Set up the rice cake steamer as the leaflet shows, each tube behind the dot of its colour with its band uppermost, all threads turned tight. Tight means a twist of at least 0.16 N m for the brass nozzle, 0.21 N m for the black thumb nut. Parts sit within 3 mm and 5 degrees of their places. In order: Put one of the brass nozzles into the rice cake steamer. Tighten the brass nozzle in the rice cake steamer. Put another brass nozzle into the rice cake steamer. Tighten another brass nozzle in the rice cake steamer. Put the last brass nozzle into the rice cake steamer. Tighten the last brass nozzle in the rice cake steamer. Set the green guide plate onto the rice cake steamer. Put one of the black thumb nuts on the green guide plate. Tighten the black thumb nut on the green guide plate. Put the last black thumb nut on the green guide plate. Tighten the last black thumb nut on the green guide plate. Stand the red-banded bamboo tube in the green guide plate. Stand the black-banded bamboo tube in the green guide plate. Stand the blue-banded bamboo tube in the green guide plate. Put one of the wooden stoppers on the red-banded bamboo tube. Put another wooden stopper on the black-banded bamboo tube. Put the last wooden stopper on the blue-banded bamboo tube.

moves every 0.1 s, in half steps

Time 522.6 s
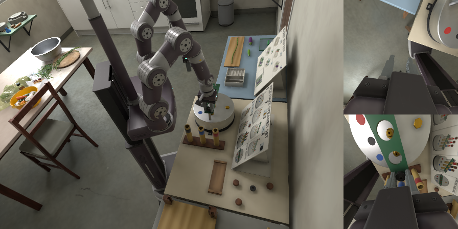C547 R511729458500600499585500448026e489607443 L492722547500600500481500402036e469600532

R500498500501618498500
R500498500501618498500
R500498500499620498500
R500498500499620498500
R500498500499618498500
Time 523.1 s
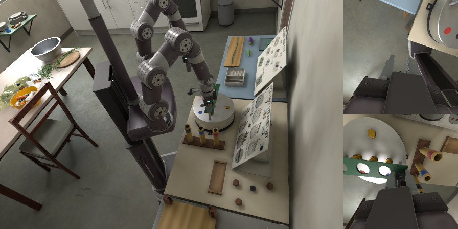C547 R511729458500600500490500400026e489608443 L492722547500600500481500402036e469600532

R500498500499618498500
R500498500499618498500
R500498500500620500500
R500498500500620500500
R499498498499620498500
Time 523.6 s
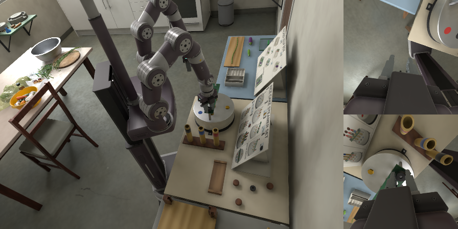C547 R511729458500600500406500466026e489608443 L492722547500600500481500402036e469600532

R499498498499618498500
R499498498499618498500
R499498498499620498500
R499498498499610498500
R499498498499568498500
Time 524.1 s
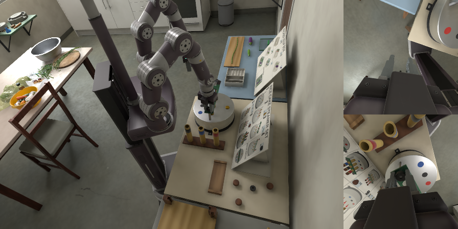C547 R511729458500600500423500564026e489608443 L492722547500600500481500402036e469600532

R499498498500526500500
hold
hold
R499498498500448500510
R499498498500398500509
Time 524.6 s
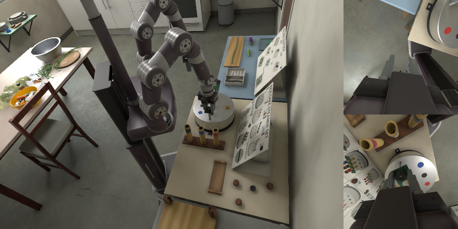C547 R512729458500600500412500547036e489608443 L492722547500600500481500402036e469600532

R498500499500382500500
R498500499500382500500
R498498499500380500500
R498498499500380500500
R498498499500382500500
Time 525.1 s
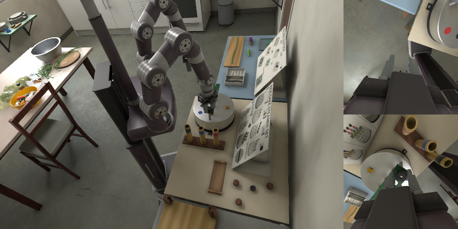C547 R511729458500600499419500441035e489608443 L492722547500600500481500402036e469600532

R497500497501382502500
R499500498501382502500
R499498498500380500500
R498498499500380500500
R497498497500380500500
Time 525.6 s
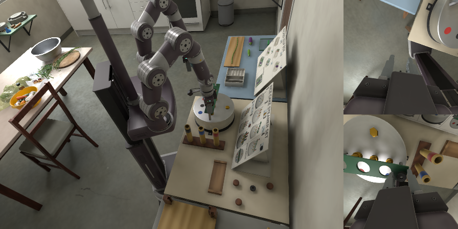C547 R511729458500600500518500402035e489608443 L492722547500600500481500402036e469600532

R497500497500382500500
R499498498500382500500
R499498498500380500500
R499498498500380500500
R498500499500382500500
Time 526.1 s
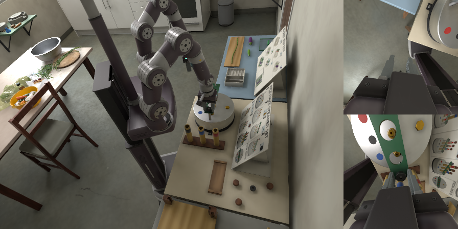C547 R511729458500600500596500474035e489607443 L492722547500600500481500402036e469600532

R498500499500382500500
R498498499500380500500
R499498498500380500500
R499498498500382500500
R499498498500382500500
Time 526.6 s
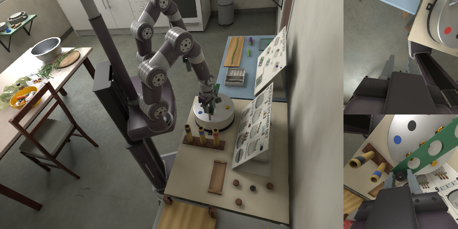C547 R511729458500600500566500575035e489608443 L492722547500600500481500402036e469600532

R498498499500380500500
R498498499500380500500
R498498499500382500500
R499500498500398500464
R499500498500480500500
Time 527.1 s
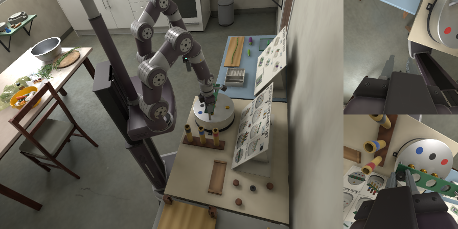C547 R511729458500600499474501596026e489607443 L492722547500600500481500402036e469600532

R500500500502570499500
R500500500502612499500
R498500501499620498500
R498500501499620498500
R498500501500620500500
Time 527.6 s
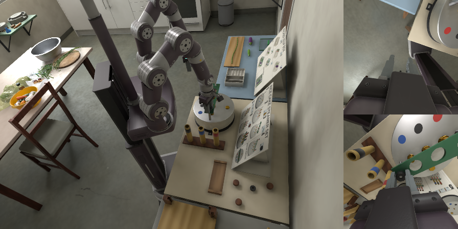C547 R511729458500600500569500572026e489607443 L492722547500600500481500402036e469600532

R498500501500620500500
R500500500500620500500
R500500500500620500500
R500500500499620498500
R500500500499618498500
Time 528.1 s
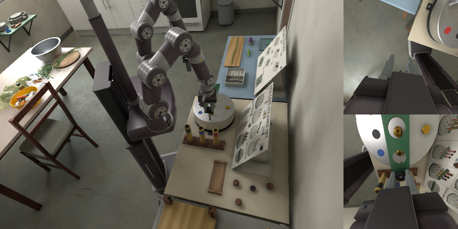C547 R511729458500600499595500468026e489608443 L492722547500600500481500402036e469600532

R500500500501618498500
R500500500501620498500
R500500500499620498500
R500500500499620498500
R500500500499618498500
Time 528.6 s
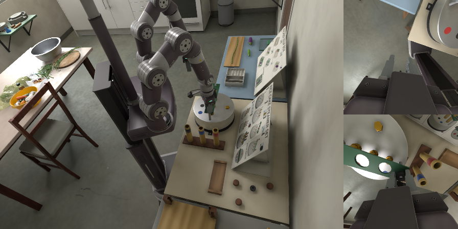C547 R511729458500600500513500401026e489608443 L492722547500600500481500402036e469600532

R500500500499618498500
R500500500499620498500
R500500500499620498500
R500500500499620498500
R500500500499620498500
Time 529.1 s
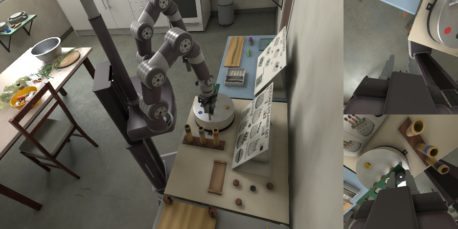C547 R511729458500600500416500446026e489608443 L492722547500600500481500402036e469600532

R500500500500618500500
R500500500500618500500
R500500500499620498500
R499500498499620498500
R499500498499602498510
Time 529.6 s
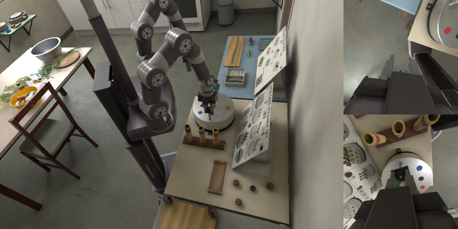C547 R511729458499600500414500551026e489608443 L492722547500600500481500402036e469600532

R499500498499520498500
R499500498500430500500
R498498499500388500500
R498498499502380499500
R498498499500380500500
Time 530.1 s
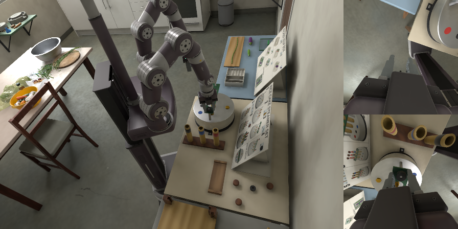C547 R511729458500600500402500482036e489608443 L492722547500600500481500402036e469600532

R499498498500382500500
R499500498500380500500
R498500499501380502500
R498498499501382502500
R499498498500382500500
